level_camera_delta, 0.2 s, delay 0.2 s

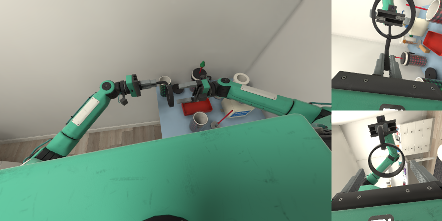R 67 481 334, -98 0 -19, 0 100 0, 110. L -57 480 398, 98 0 19, 0 100 0, 12. Base. Camera 801, 0 89 46, 100 0 0

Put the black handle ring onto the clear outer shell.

R460499492500500500500 L500500500500500500488 B500500500
